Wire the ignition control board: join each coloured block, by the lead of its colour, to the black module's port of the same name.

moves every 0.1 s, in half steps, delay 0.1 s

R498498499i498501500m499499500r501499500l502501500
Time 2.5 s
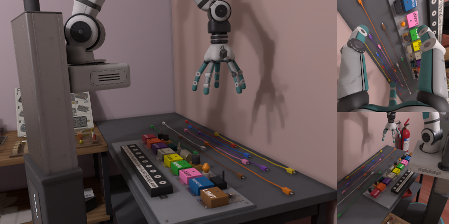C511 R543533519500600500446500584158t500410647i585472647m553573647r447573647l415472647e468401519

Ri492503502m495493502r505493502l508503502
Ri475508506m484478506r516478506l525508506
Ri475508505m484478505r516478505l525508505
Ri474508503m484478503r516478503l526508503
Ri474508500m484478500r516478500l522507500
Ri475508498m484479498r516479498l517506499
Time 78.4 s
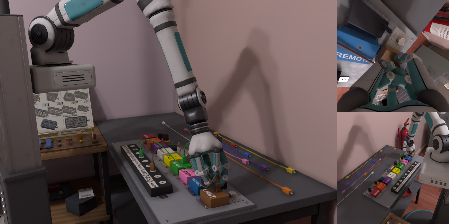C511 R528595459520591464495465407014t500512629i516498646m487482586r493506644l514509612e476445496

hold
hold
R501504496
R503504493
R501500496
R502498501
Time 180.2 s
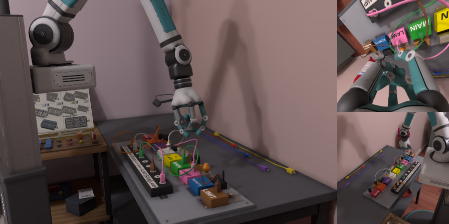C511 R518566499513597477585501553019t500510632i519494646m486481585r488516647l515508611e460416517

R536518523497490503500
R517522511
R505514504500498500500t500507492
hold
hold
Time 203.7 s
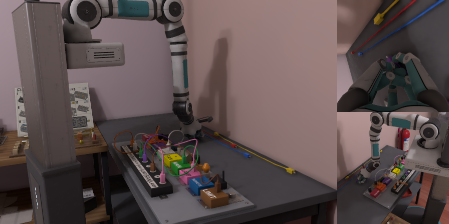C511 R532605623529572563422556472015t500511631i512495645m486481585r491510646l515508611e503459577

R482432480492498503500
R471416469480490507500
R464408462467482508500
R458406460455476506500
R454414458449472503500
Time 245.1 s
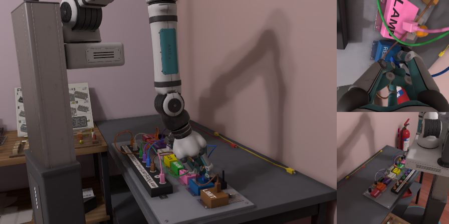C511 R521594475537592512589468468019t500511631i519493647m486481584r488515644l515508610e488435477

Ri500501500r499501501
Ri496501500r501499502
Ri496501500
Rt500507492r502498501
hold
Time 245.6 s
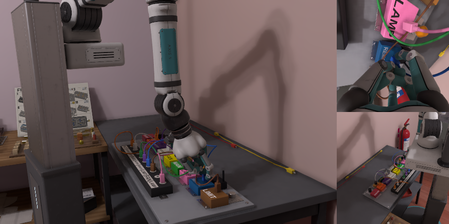C511 R521594476537592512589468468021t500511630i520493647m486481584r487517647l515508611e488436477

hold
R494486500500502500500
R488468497t500507493
R480446496498504499500
R477430497496504499500t500507492
R486410507491498501500t500507492
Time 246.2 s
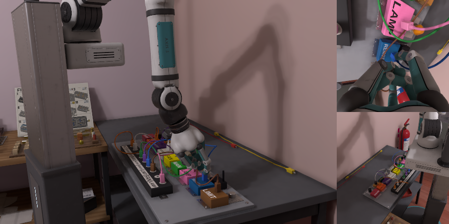C511 R519588475538592511589468467020t500511631i520493647m486481585r488517647l515508611e485429477

R499400523486488503500
R517418559482472508500
R531448590480458513500
R539474606477450519500
R540488609475446520500
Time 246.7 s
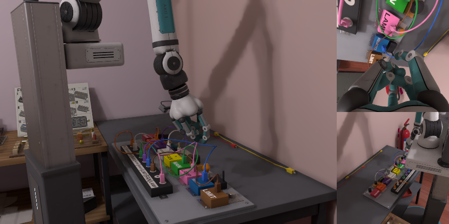C511 R521567485532595505594469488020t500511631i520493647m486481585r488517647l515508611e483408495

R541494607473446519500t500507492
R539496608474446517500
R537502612474448516500
R539506613473448515500
R539508613471450514500
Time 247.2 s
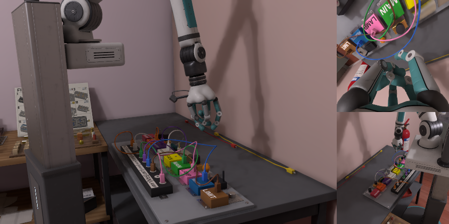C511 R531566514515599492591489540020t500511631i520493647m486481585r488517647l515508611e493406524

R540510615471452514500
R540514615471454512500t500507492
R538518614474458511500
R539522613474462511500
R540526611475464509500
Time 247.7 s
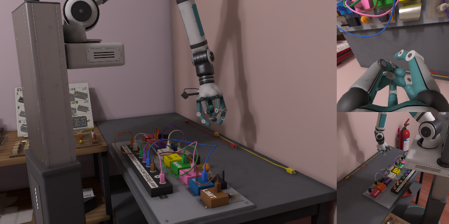C511 R542569545511595471565516575020t500511631i520493647m486481585r488517647l515508611e498416553

R540530611475468507500
R539532608476472506500
R539534608479476504500
R539534608484480502500t500507492
R538538605493484497500
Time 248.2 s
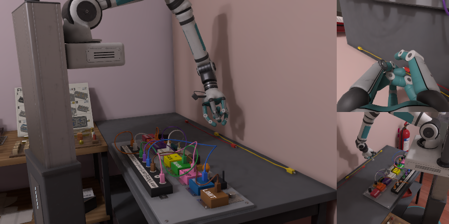C511 R553577574515587453540539583020t500511631i520493647m486481585r488517647l515508611e498436576

R538540599498486495500
R535540581501490492500
R528538559504492491500
R520536530t500507492
R512532507503498497500
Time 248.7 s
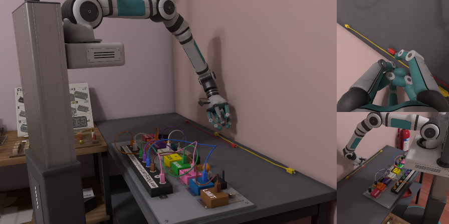C511 R563588599523584451532541586020t500511631i520493647m486481585r488517647l515508611e495458588

R505518498t500507492
R501504496503500499500
R501498498
hold
R500500496
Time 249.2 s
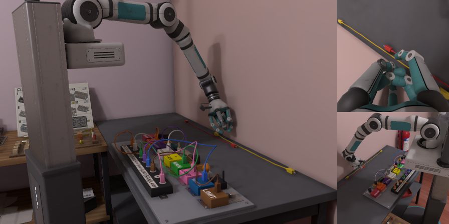C511 R564593600525585453532539586020t500511631i520493647m486481585r488517647l515508611e496463588

R503508486494502498500
R510518474487502495500t500507492
R516532461478502491500
R519540454474502490500
R514542460480502492500
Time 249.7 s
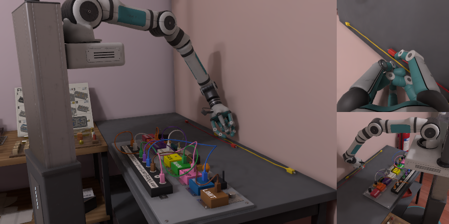C511 R567598594527577443535547581020t500511631i520493647m486481585r488517647l515508611e496471588

R511538472488502493500
R505526483493500495500t500507492
R500516489
R500506494t500507492
hold
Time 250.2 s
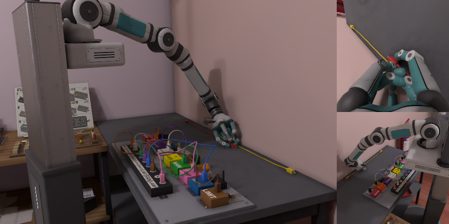C511 R569605589530571436538553576020t500511631i519493647m486481585r488517647l515508611e494488585

Ri501502500
Ri502503500
Ri503504501
Ri503502501r506491499
Rt500507492i495503501r510486493
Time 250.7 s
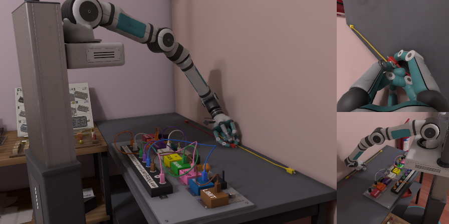C511 R569606588530571436538553576020t500511631i518493646m486481585r488516647l515508611e494488585

Ri484506493r511485492
Rr511485489
Rr512485488
Ri489506493r514486487
Rr514488488
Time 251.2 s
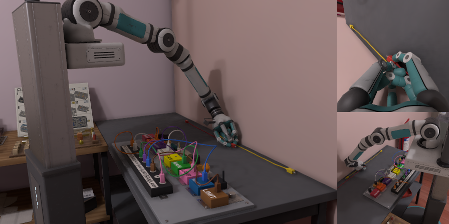C511 R569606588530571436538553576013t500511631i513493646m486481585r492506644l515508611e494488585

hold
hold
Rt500507492
hold
hold
hold
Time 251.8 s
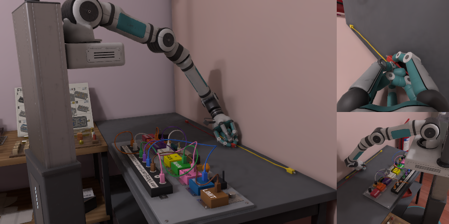C511 R569606588530571436538553576013t500511631i513493646m486481585r492506644l515508611e494488585

hold
R498496495
hold
R500498496
hold
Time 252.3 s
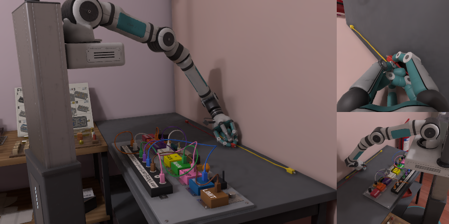C511 R569606588530571436538553576013t500511631i513493646m486481585r492506644l515508611e494488585

hold
R499482497499500502500
R497464497
R488446493501500507500
R477436488508502512500
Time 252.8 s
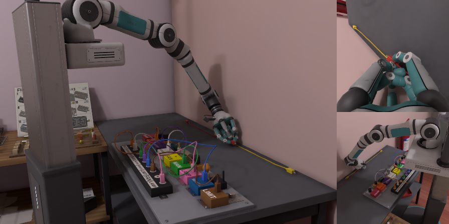C511 R569601588529571436537553576013t500511631i513493646m486481585r492506644l515508611e495483586

R472434484523506513500
R469438481535510514500
R465438480543516511500
R463434479551520507500
R460434477558524501500
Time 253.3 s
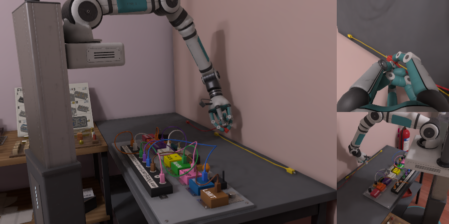C511 R560585585517588456539535585013t500511630i513493646m486481585r492506644l515508611e499450581

R455434473558528495500
R450442474552528493500
R451452478545526490500
R451460483539524490500
R440466478536528486500
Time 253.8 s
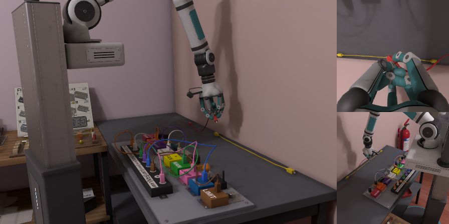C511 R548570580517598498559492580013t500511631i513493646m486481585r492506644l515508611e496419565

R421474466536534480500
R410486462529532481500
R416500462515522489500
R441514474505512498500
R469524486
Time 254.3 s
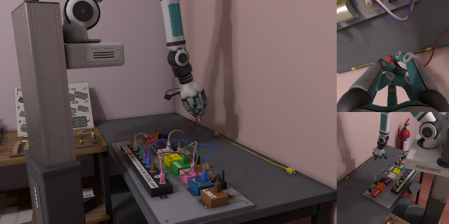C511 R529566572532594514573466559013t500511631i513493646m486481585r492506644l515508611e490408557

R488522493499502504500
R497512497
hold
hold
hold
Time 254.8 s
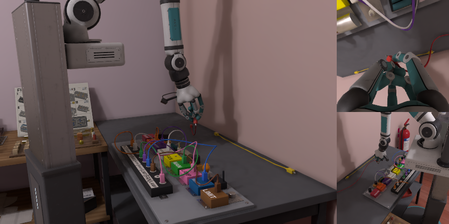C511 R526570571530594513575468558013t500511631i513493646m486481585r492506644l515508611e492411557

hold
B498501500
B488503500
B473507500
B458511500
R489494496 B449514500
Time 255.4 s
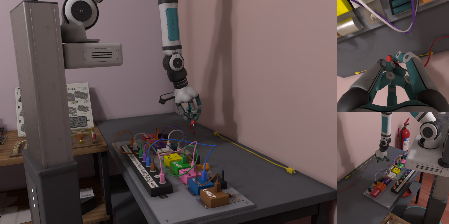C511 R522571570530595513575468558013t500511631i513493646m486481585r492506644l515508611e487410556

B447514500
B451513500
B460510500
B474507500
B489503500
